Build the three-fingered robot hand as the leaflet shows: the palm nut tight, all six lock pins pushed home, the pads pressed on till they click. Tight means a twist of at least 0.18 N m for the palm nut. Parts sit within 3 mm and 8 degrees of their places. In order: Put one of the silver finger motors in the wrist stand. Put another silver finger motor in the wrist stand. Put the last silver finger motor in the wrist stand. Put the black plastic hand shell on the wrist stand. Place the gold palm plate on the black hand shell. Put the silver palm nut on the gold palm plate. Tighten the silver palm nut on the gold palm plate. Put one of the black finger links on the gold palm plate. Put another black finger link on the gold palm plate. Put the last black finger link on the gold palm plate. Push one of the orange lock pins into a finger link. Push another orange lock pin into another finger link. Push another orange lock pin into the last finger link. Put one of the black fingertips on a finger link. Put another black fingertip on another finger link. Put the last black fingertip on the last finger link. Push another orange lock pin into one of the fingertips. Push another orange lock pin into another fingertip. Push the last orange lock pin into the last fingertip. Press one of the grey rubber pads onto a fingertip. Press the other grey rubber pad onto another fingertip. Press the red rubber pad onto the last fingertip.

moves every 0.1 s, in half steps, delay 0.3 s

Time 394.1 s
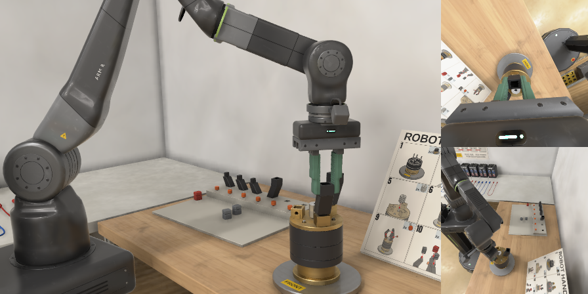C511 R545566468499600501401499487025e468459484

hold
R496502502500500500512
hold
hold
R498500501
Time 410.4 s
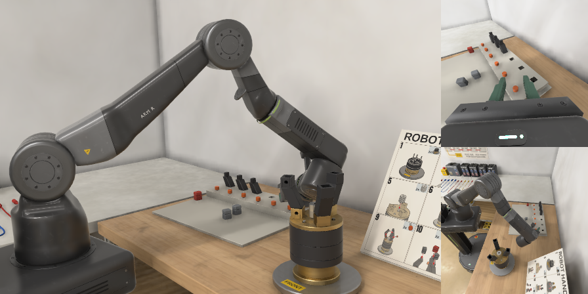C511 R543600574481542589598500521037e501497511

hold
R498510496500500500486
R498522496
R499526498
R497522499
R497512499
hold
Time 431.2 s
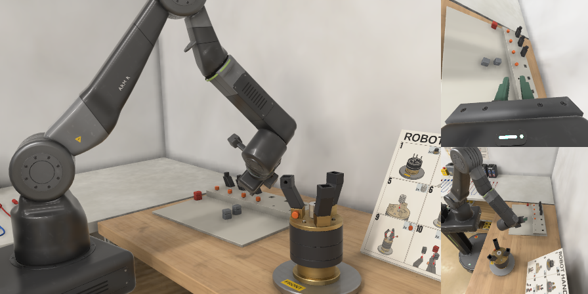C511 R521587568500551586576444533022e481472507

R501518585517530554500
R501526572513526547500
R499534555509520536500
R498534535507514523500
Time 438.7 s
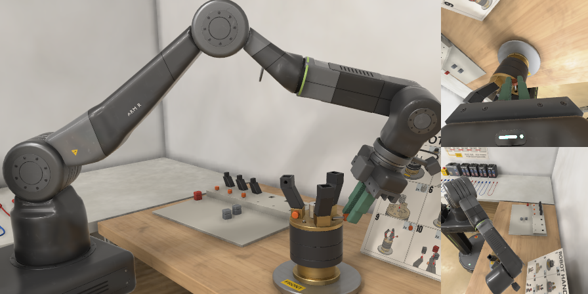C511 R558580474458587527512535407012e500490479

R483496497
hold
hold
R488500499
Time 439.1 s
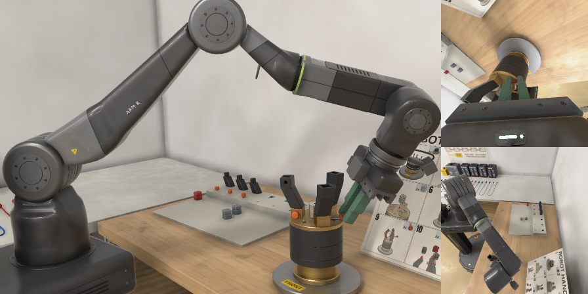C511 R556580474459587527512535407012e499488479

hold
R490500498
R496500500
R500500500
R505500502
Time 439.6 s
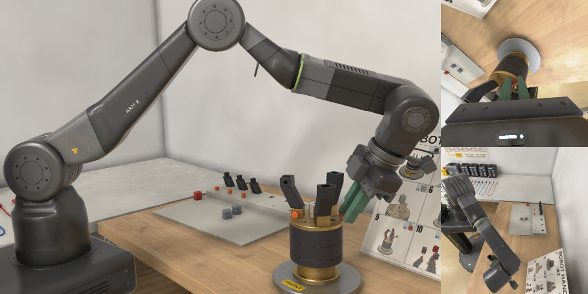C511 R556580474460587527512535407012e498487479

R510498502
hold
hold
hold
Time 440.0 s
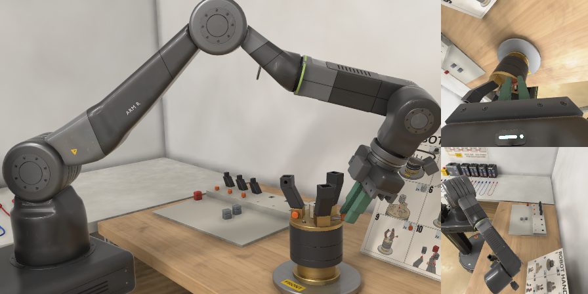C511 R557580474458587527512535407012e499489479

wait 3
R496498500499498503500
R493498499500498504500
R490498498500498504500
R487496497
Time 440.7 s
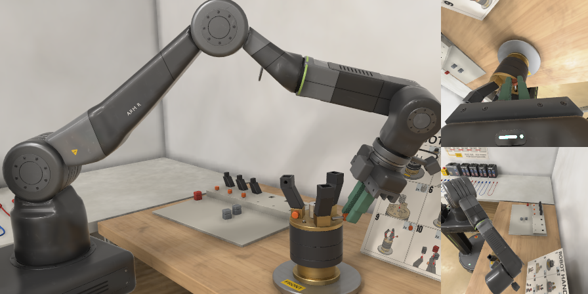C511 R558580474458587527512535407012e500490479

R486496498
R487496497
hold
R496498500
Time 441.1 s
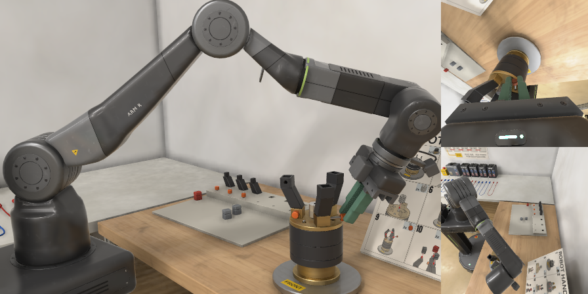C511 R556580474455586526513535407012e500490479

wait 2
R490498498
R483498497
R479498498
R479498498
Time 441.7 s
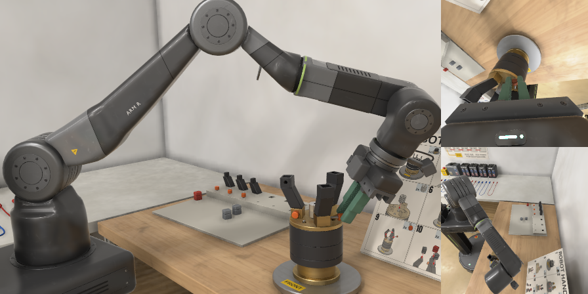C511 R555580474455586526513535407012e499489479

R483498497
R486498498
R490498498
R493498499499500503500
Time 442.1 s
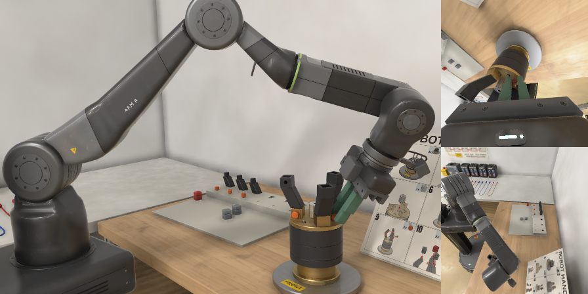C511 R551580473455586526513535407012e497486479

hold
hold
R493498499500500500511
hold
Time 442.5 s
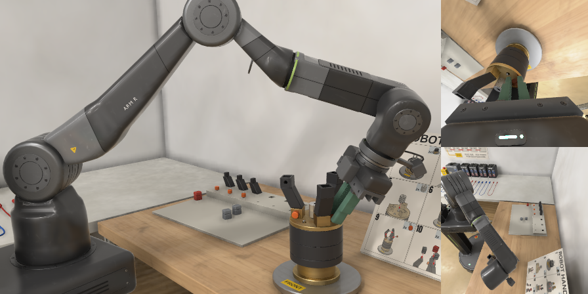C511 R550580473455586526512535407012e497485479

hold
hold
R497498499
R503486496
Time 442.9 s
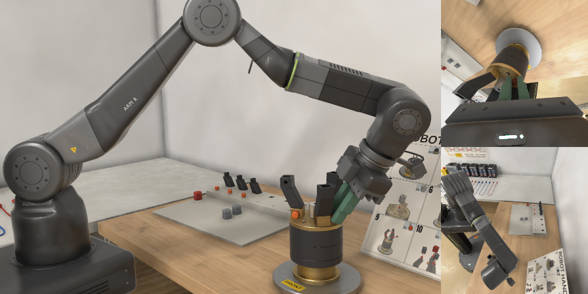C511 R550580473456586526512535407023e497485479

R511472495
R521456494
R529444494
R521440502500496500500
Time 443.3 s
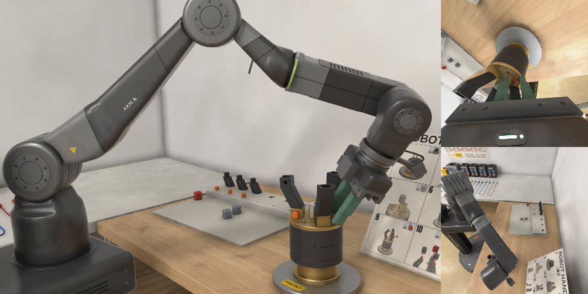C511 R551578472455586526512535407023e497485479

R509442513501492497500
R494440532502488495500
R482438548503482492500
R475446565503476492500
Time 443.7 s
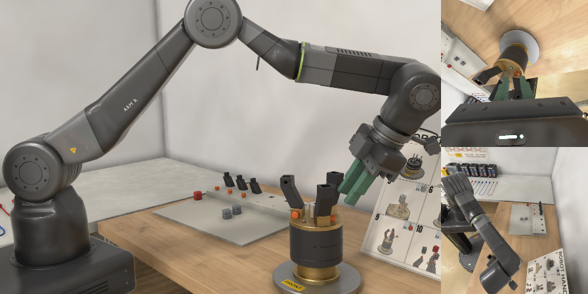C511 R556568472455585525513535407023e497486479

R473456579502474490500
R470470596503470489500
R467480607503464489500
R468490613503462487500
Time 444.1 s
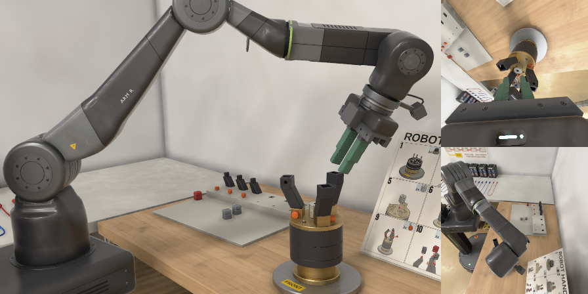C511 R553555484457588520530535411023e489476488

R469494615504460487500
R469496615507458487500
R469500615507456487500
R472500616506456486500
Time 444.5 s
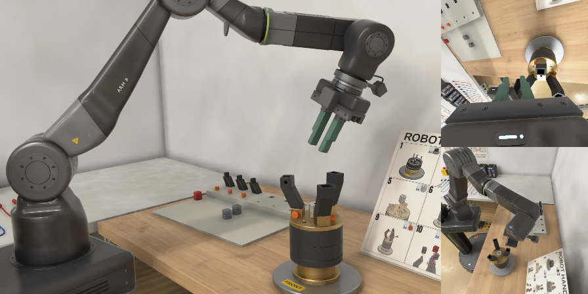C511 R547551504460591511552533421023e482470498

R472500616506456486500
R472498616507454487500
R470498617505452488500
R470498617506452486500
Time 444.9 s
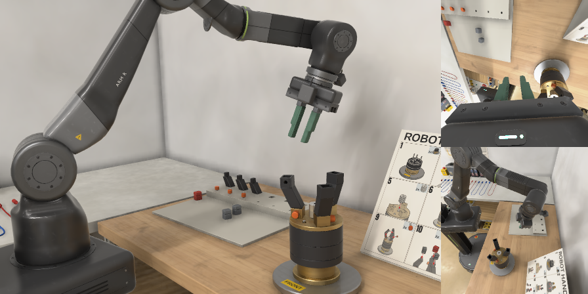C511 R541551533468595502580529448023e472467513

R470500617507454487500
R472500616507454487500
R473506615506454490500
R474514612506454490500
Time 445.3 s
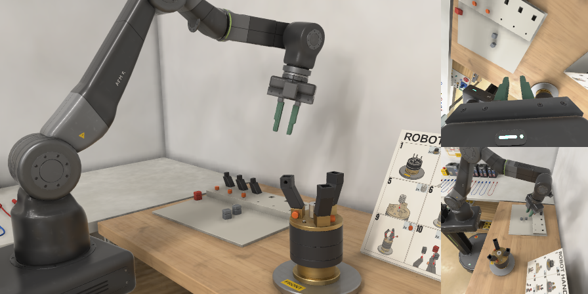C511 R535551559478597496596521482023e466467525

R474526608506456490500
R475542600506458490500
R478556594506460490500
R479572587506460490500
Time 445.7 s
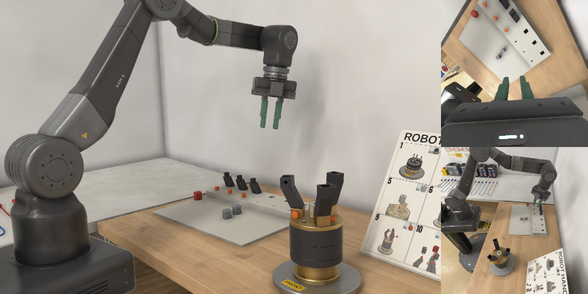C511 R529554584487599494598514517023e462472538

R480584580507460492500
R483590572505464493500
R485590564505468493500
R487582549505474493500
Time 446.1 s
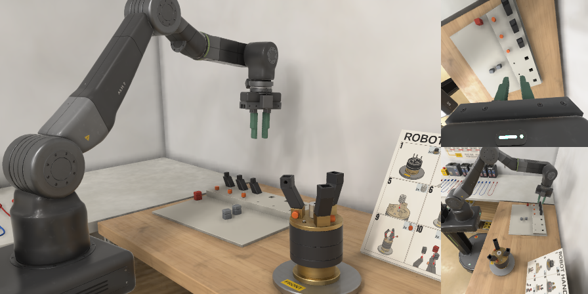C511 R524568604496600495588506547023e461481550

R490566534504482495500
R496546518
R497530508500498500500
R498514501
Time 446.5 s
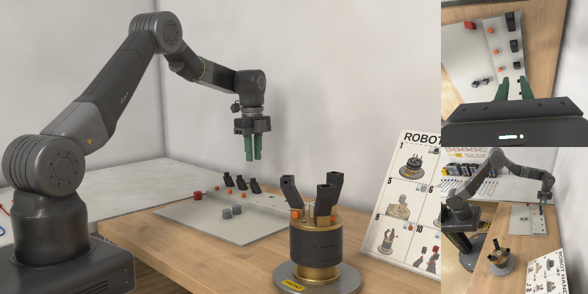C511 R521587617501600498576501565023e461490559

hold
R499498498502500499500
hold
hold
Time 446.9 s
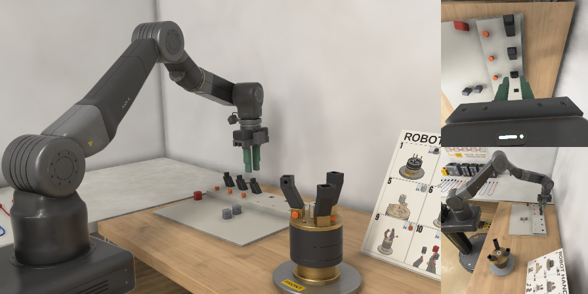C511 R521593620501600498574501567023e461493561

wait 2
R500498496
hold
R501498497
hold
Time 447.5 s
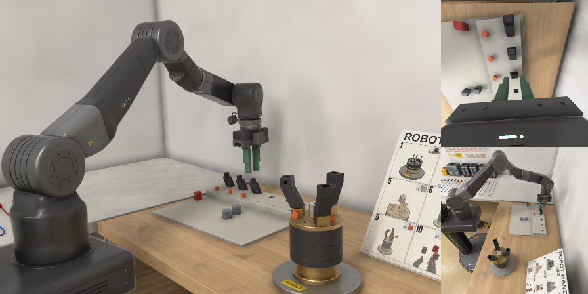C511 R521592620502600498574500567023e461493561

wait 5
R498506496
R498516496
R498526496
R499532498499500498500
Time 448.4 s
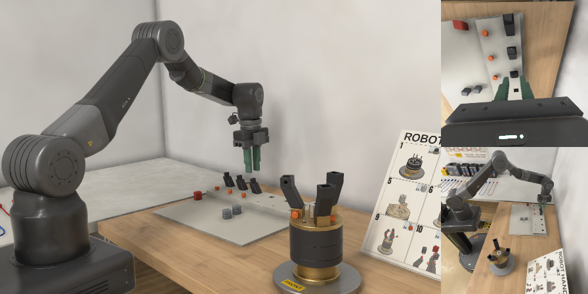C511 R521592619502600498574500567023e461493561

R499526498
R499516498
R499506498
hold
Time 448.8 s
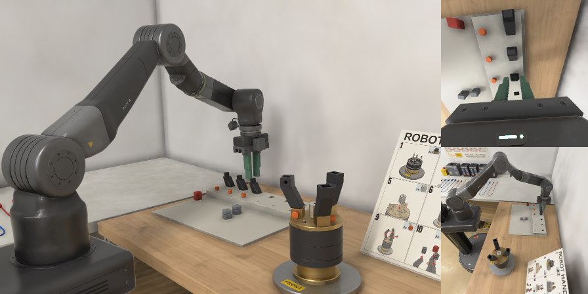C511 R521599619502600498574500567023e462496563

R499498498
hold
R499498498500500500477
hold
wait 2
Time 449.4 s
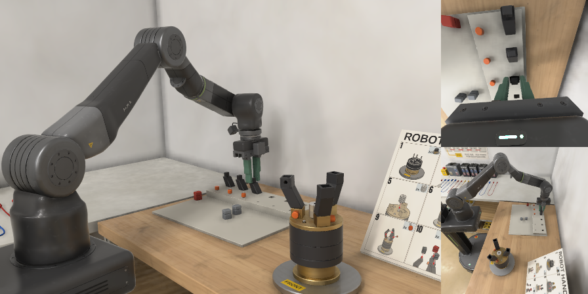C511 R521600619502600498574500567023e462496563

R499496498
R499488498
R499476498
R499464498
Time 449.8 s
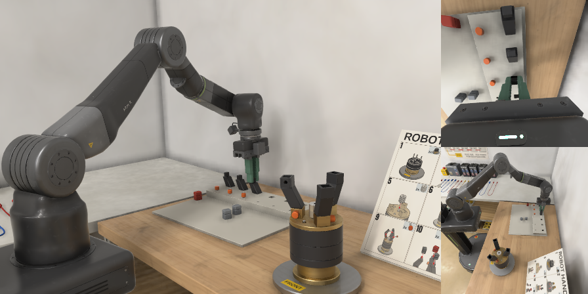C511 R521600619502600498574500567013e462496563

R498456496
R501450484500496500500
R506448468498492501500
R514448439499484503500
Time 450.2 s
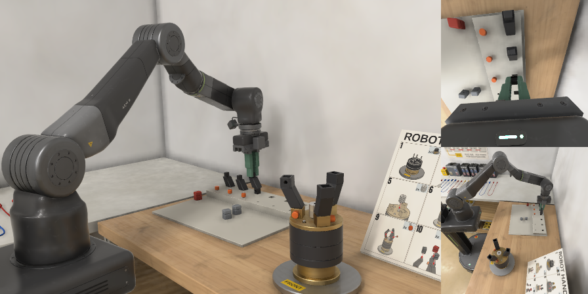C511 R521593619502600498574500567013e461493561

R520450411499476503500
R524452393499470503500
R525456386498466501500
R525460386498464501500
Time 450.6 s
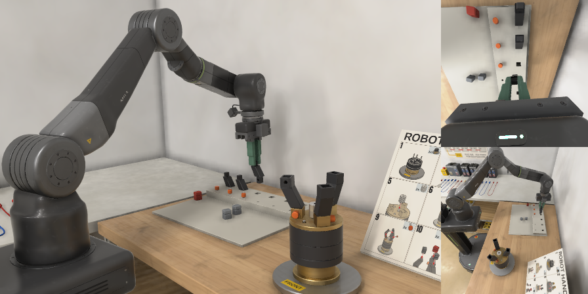C511 R524583607502600498566501575013e461483552

R525460386497462504500
R525458386497460504500
R527458385497460504500
R524460384499458503500
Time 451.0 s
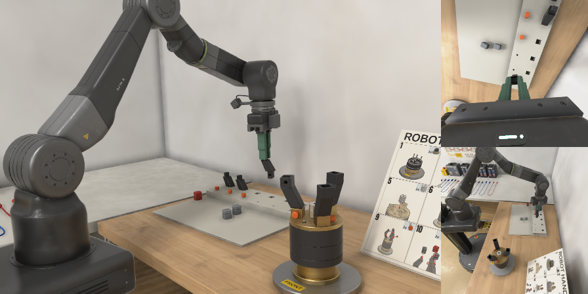C511 R529575585501600498546502589013e461473541

R525460386499458503500
R525458386499458503500
R525460386499458503500
R525460386499458503500
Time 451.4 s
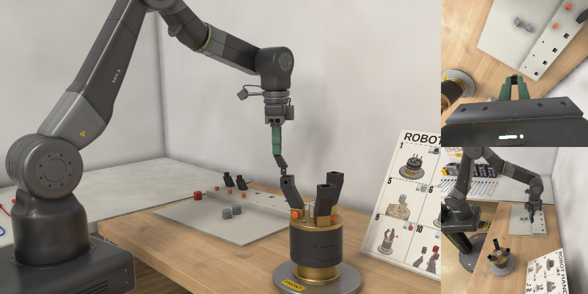C511 R535565557499600497512503599013e462463523

R525460386499458503500
R523458387499460503500
R524458389499460503500
R524458389501462502500
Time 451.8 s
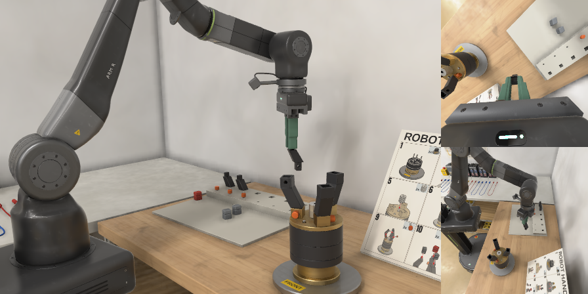C511 R542556532498600497481502598013e462459511

R524460389501464502500
R523464392501468502500
R521470400501472502500
R514480418500478500500
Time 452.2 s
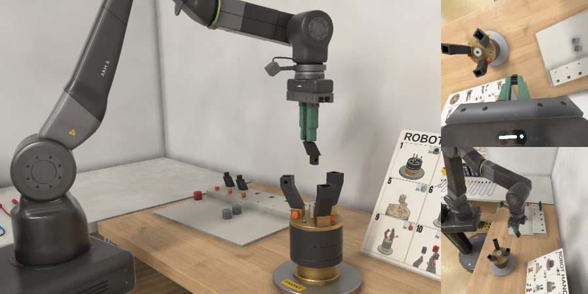C511 R547548508497600498453501588013e463457500

R511492438498486501500
R506504463498494501500
R503510480
R498506492
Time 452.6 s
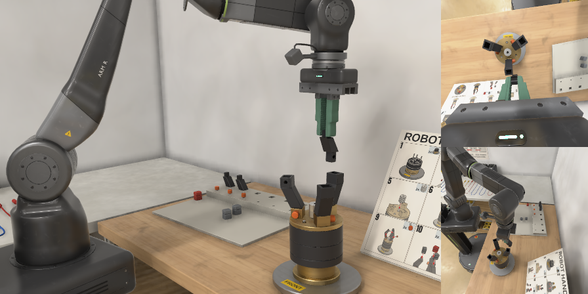C511 R551543491496600498440499580013e464457495

hold
R496498502
hold
hold
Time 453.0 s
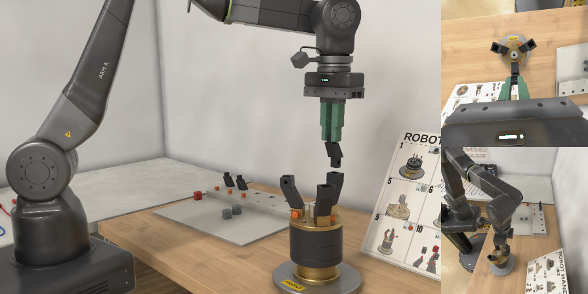C511 R552545487496600497439500579013e466458493

hold
hold
R495498503
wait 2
R497498499
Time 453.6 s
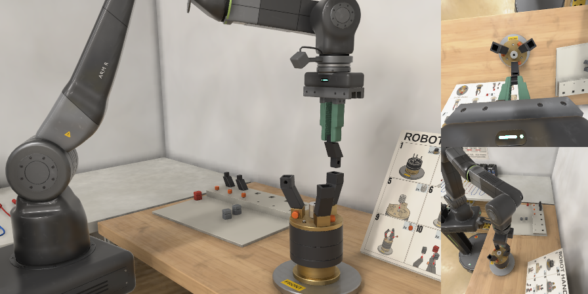C511 R552545487496600497439500579013e466458493

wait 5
R498504501501500497500
R498512501
R496514500
R496514500499500498500
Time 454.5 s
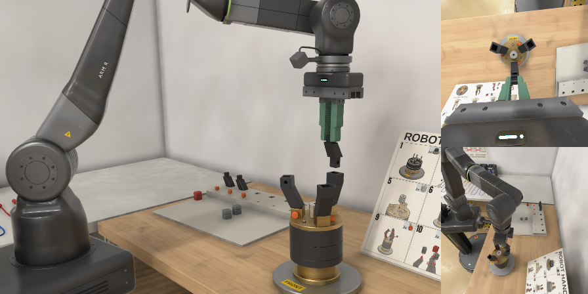C511 R552546488497600498439500579013e466458493

R498510501
R498508501
hold
hold
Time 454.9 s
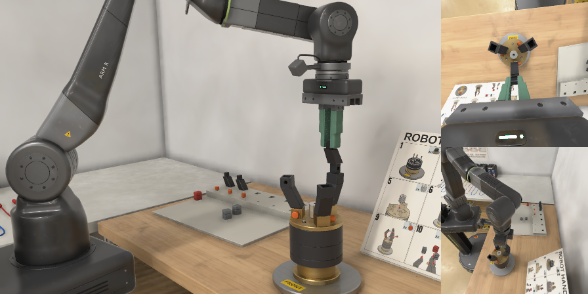C511 R552549488498600497439501579013e466458493

R496498500
hold
R497500499
R497508499
R497516499
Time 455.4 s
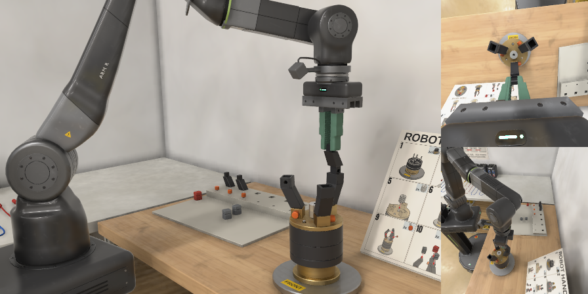C511 R552550488498600497439501579013e467459493

R496516500
R496512500
R497506499
hold
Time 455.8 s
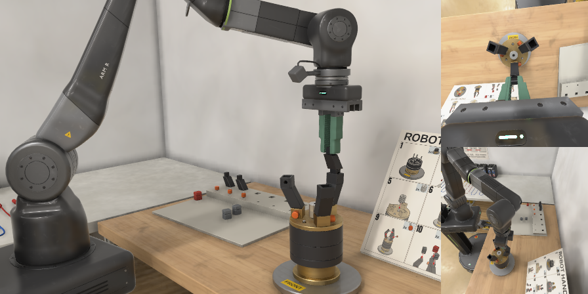C511 R552552487498600497439501579013e467459493

hold
R498502501500500500513
hold
hold
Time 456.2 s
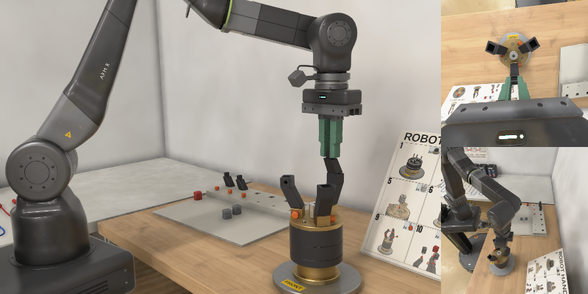C511 R552553487498600498439500579013e468459493

hold
hold
R496498500
R496490500
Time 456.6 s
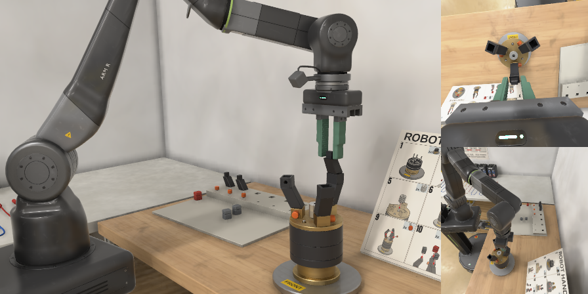C511 R552554487498600498439500579026e468459493

R497476499
R496466505
R493462513
R489470531500494500500
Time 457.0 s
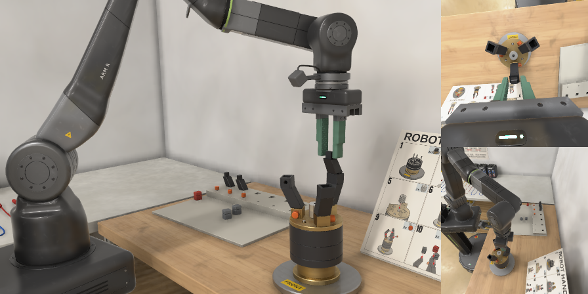C511 R552552488498600498439500579026e467459493

R481488555500486500500
R475506583500480500500
R470520603500472500500
R465528612500466500500
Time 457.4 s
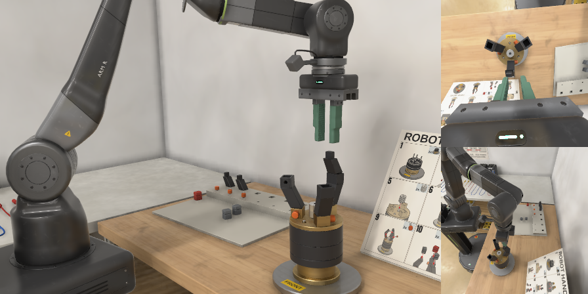C511 R551546492498600498436500577026e465458494

R464532615500464500500
R463534616502462499500
R464534615503460501500
R464534615503458501500
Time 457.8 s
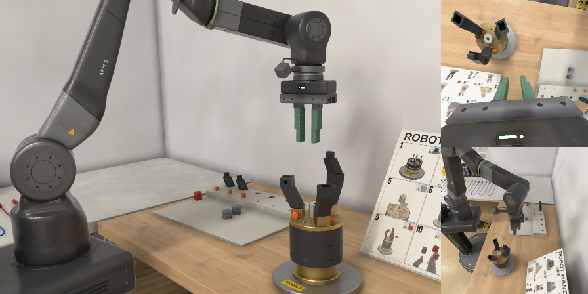C511 R543552518498600496419501558026e461457505

R464534615502456499500
R464534615502456499500
R464534615500456500500
R466534614500456500500
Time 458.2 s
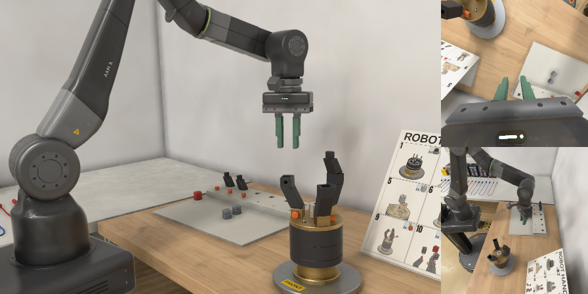C511 R537559540499600497406500534026e460458513

R464534615503456501500
R464534615503456501500
R466534614502456499500
R466534614502458499500
